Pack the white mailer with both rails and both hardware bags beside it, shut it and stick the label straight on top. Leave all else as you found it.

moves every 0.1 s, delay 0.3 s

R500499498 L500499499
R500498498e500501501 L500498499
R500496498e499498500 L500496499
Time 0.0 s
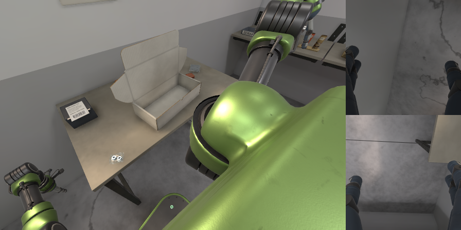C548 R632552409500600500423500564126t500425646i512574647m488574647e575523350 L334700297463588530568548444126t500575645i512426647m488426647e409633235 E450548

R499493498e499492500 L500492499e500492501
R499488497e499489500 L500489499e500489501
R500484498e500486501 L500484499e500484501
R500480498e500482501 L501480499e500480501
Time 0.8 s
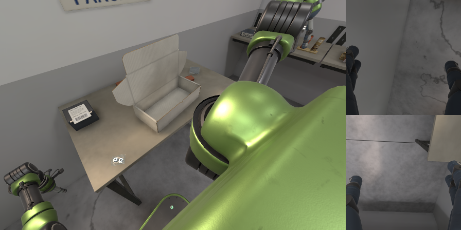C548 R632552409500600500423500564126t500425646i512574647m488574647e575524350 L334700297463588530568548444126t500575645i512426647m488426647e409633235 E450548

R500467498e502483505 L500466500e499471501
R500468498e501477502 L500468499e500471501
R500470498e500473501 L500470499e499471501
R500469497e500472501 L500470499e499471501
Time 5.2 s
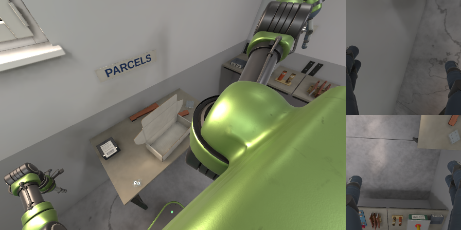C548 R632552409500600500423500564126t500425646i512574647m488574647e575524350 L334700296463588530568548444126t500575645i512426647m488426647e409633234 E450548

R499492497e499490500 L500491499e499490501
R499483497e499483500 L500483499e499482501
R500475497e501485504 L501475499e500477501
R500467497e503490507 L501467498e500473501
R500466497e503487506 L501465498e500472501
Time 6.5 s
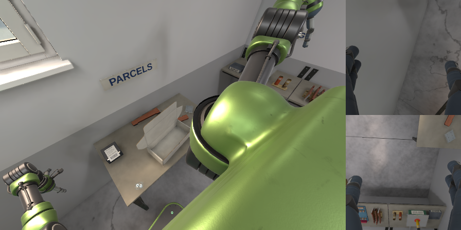C548 R632551409500600500423500564126t500425646i512574647m488574647e576526351 L335699297463588530568548444126t500575645i512426647m488426647e409632234 E450548

Re497477496
hold
L500498499
hold
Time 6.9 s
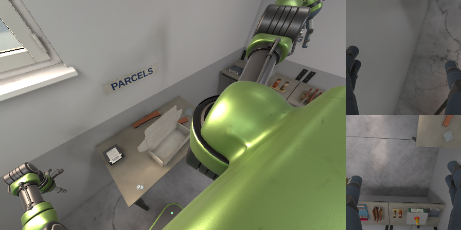C548 R632552409500600500423500564126t500425646i512574647m488574647e575523350 L334700296463588530568548444126t500575645i512426647m488426647e409633234 E450548

hold
hold
R500506501500498500500t500502500i500498500m500498500 L504493492501499501500t500497500i500503500m500503500
R500514507500497500500t500511500i500489500m500489500e501523510 L508486486502498503500t500489500i500511500m500511500
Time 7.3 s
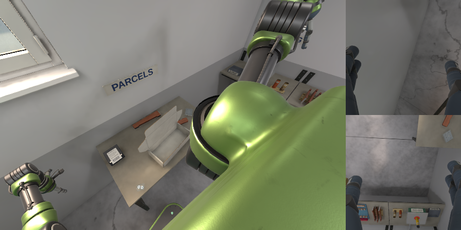C548 R632552409500600500423500564126t500425646i512574647m488574647e575524350 L334701297463588530568548444126t500575645i512426647m488426647e409633234 E450548

R498525514500494500500t500512500i500488500m500488500e503540518 L513477478504496506500t500488500i500512500m500512500
R497532519500493499500t500511499i500489499m500489499e501538518 L517471473505495508500t500489500i500511500m500511500
R495540523500492499500t500510499i500490499m500490499e497542518 L522466468507493510500t500489500i500511500m500511500
R492548526500490499500t500511500i500489500m500489500e495547519 L525462464509492512500t500497500i500500499m500500499
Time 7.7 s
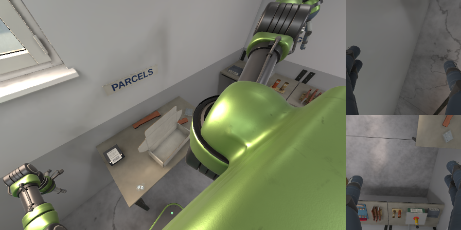C548 R632555411500600500421500562118t500431646i512567647m488567647e576529353 L336698294461587531567550446119t500569646i512433647m488433647e414639230 E450548

R486555527500489499500t500512500i500488500m500488500 L527461461510492514500t500493501i500505501m500505501
R482559527500488499500t500513500i500487500m500487500 L527462461511492516500t500498500i500502500m500502500
R478560525499488499500t500512500i500488500m500488500 L524466465510493515500t500497500i500505500m500505500
R475560522499488499500t500512500i500488500m500488500 L519473472508494512500t500498499
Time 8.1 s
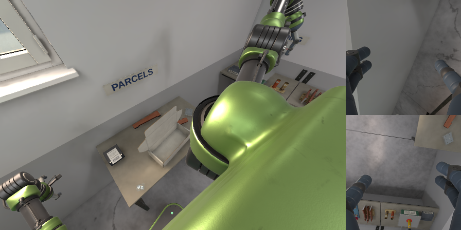C548 R630569420501600499416501554092t500445645i512554647m488554647e574545359 L343686284448579534565562455099t500558646i512442647m488442647e428650218 E450548

R471560519499488499500t500512500i500488500m500488500 L512481481505496507500t500499500i500501500m500501500
R468560516500488499500t500512500i500488500m500488500 L506490489503498504500t500488500i500509500m500509500
R464559513500487499500t500512500i500488500m500488500 Lt500499500i500502500m500502500
R462558510499488499500t500502500i500498500m500498500 Lt500493500i500506500m500506500
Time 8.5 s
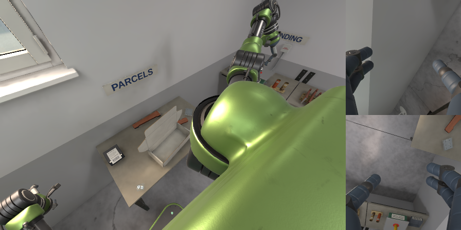C548 R622590429502600498409503541063t500459646i512540647m488540647e569567364 L350675274434565537557576467091t500555646i512446647m488446647e441656208 E450548

R460556506499488499500t500510498i500492499m500492499 Lt500504500i500497500m500497500
R459555503499488499500t500505500i500495500m500495500
R457554500499488499500t500510498i500492499m500492499
R455553497499488499500t500501500i500498500m500498500
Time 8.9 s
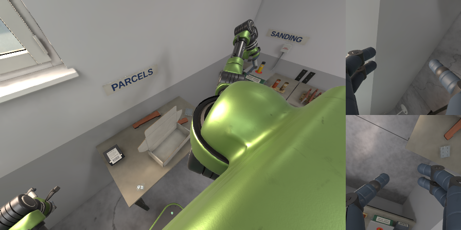C548 R611610434504600498404504528043t500469646i512530647m488530647e561588364 L351673272432563538555578469081t500549646i512451647m488451647e442656206 E450548

R453551494499488499500t500506499i500495499m500495499
R452550492499488499500t500498501i500501500m500501500
R450548489499488500500
R450547486499488500500i500502501m500502501
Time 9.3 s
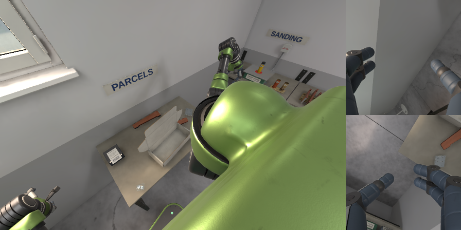C548 R596629434506600497401506514029t500477644i512523646m488523646e552607360 L351673272432563538555578469087t500552646i512448647m488448647e442656206 E450548

R449545483499487500500
R449543480500487499500
R448541477500487499500
R448540475499488499500
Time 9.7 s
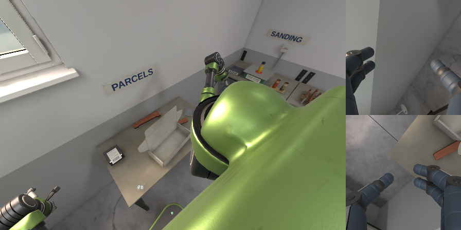C548 R579646431507600497400507499031t500476645i512524646m488524646e542623351 L351674272432563538555578469087t500552646i512448647m488448647e442656206 E450548

R448538472499487500500
R448537470499487500500
R448535467499487500500
R448533465499487500500
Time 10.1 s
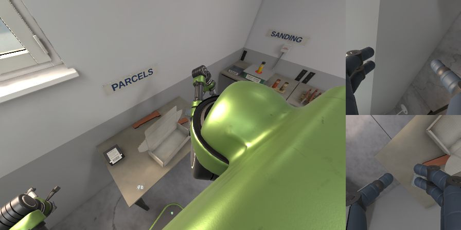C548 R562660424509600498402508484031t500476645i512524647m488524647e533636340 L351674272432563538555578469087t500552646i512448647m488448647e443656207 E450548

R449532463499486500500
R449530461499486500500
R450529459499485500500
R451527456499485500500
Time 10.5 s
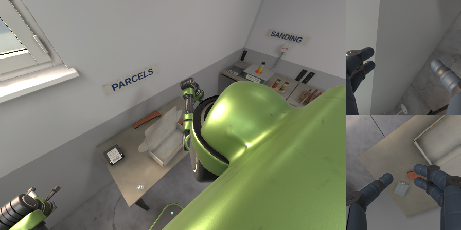C548 R544672414510600498405509469031t500476645i512524647m488524647e526646325 L351674272432563538555578469087t500552646i512448647m488448647e443656207 E450548

R452526454499485500500
R453525453500485500500
R454524451500484500500
R456522450499483500500
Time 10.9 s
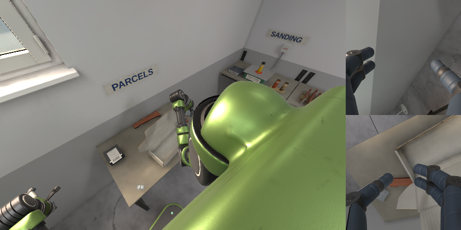C548 R527682400510599499412509453031t500476645i512524647m488524647e523653309 L352674272432563538555578469087t500552646i512448647m488448647e443656207 E450548

R457521448499482501500
R458520448499482501500
R458521446499482501500
R459520446499481501500
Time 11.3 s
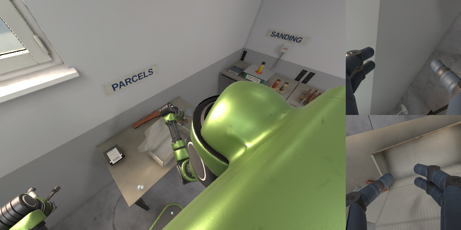C548 R512690384511599501423509437031t500476645i512524647m488524647e524658293 L352674272432563538555578469087t500552646i512448647m488448647e443656207 E450548

R460520445499480501500
R461520445499479501500
R461521445499479502500
R461522445499478502500
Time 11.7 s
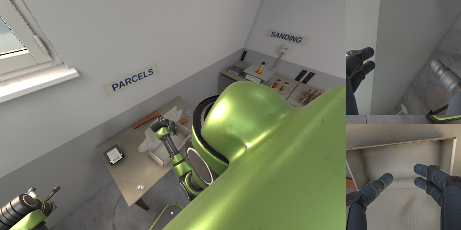C548 R497698366511599502438508422031t500476645i512524647m488524647e529659280 L351674273432563538555578469087t500552646i512448647m488448647e443656207 E450548

R462523445498478502500
R462524446498478502500
R462526447498478502500
R461527447498478503500
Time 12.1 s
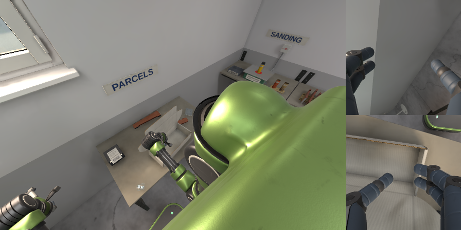C548 R484705348509599504460508409031t500476645i512524647m488524647e538658273 L351674273432563538555578469087t500552646i512448647m488448647e443656207 E450548

R461528448498478503500
R462529448497479503500
R463529448497480503500
R463529447497481503500
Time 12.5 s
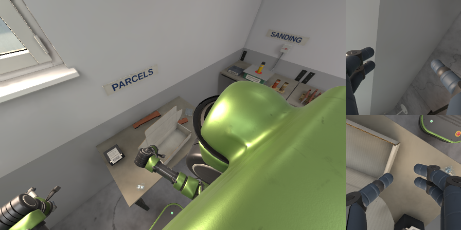C548 R470714330506600505485506401031t500476645i512524647m488524647e543658274 L351674273432563538555578469087t500552646i512448647m488448647e443656207 E450548

R464528449497482503500
R467526452497483503500
R472522458497486502500
R478518466498489502500
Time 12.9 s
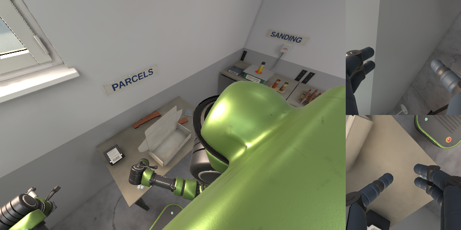C548 R458723313503600503508503400031t500476645i512524647m488524647e541658277 L351674273432563538555578469087t500552646i512448647m488448647e443656207 E450548

R485512477498493502500
hold
hold
R500500498
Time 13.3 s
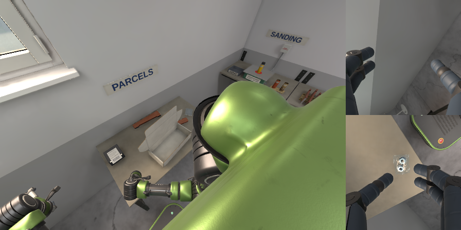C548 R449731299501600501524501403031t500476645i512524647m488524647e537659279 L351674273432563538555578469087t500552646i512448647m488448647e443656207 E450548

R500499499500500500500
hold
hold
hold
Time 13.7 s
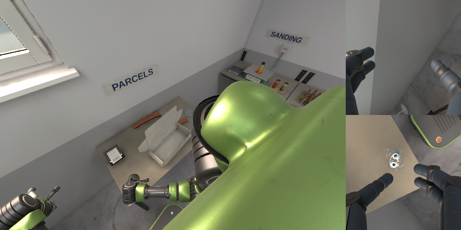C548 R447732297500600500526500403031t500476645i512524647m488524647e537659279 L351674273432563538555578469087t500552646i512448647m488448647e443656207 E450548

hold
hold
R502499500 L502499499
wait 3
R500508500500501500500t500502500i500497500m500497500 L501499500
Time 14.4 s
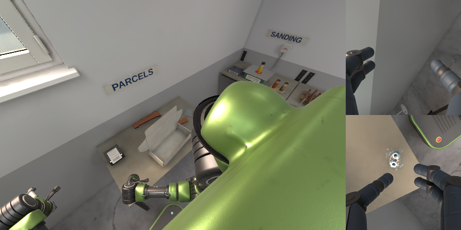C548 R447732297500600500526500403031t500476645i512524647m488524647e537659279 L352674273432563538555578469087t500552646i512448647m488448647e443656207 E450548

R500518502500503500500t500504499i500496499m500496499
R499530503500504500500t500502500i500497500m500497500
R499537504500505500500t500504499i500496499m500496499
R499537503t500499500i500501500m500501500
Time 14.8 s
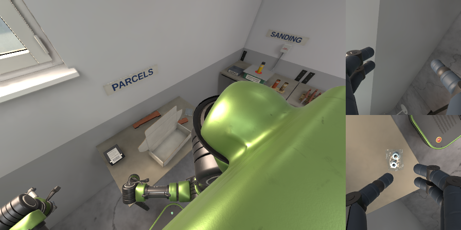C548 R447734297500600500525500403028t500477645i512522647m488522647e536659279 L352674273432563538555578469087t500552646i512448647m488448647e443656207 E450548

R500533502500503500500t500499500i500501500m500501500
R501527501t500499501i500501501m500501501
R501522500
R501514500
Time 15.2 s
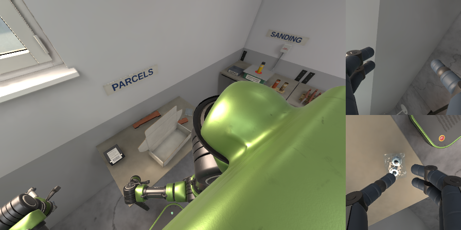C548 R447746298500600500520500402025t500478645i512521646m488521646e531659279 L352674273432563538555578469087t500552646i512448647m488448647e443656207 E450548

hold
hold
hold
hold
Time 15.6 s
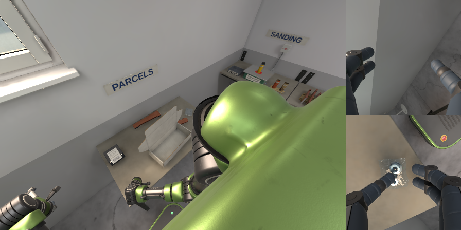C548 R447752299500600500519500402026t500478645i512521647m488521647e528659279 L352674273432563538555578469087t500552646i512448647m488448647e443656207 E450548

R501501500
R501503500
R501505500
R501507499
R500507499
R501508499t500499500
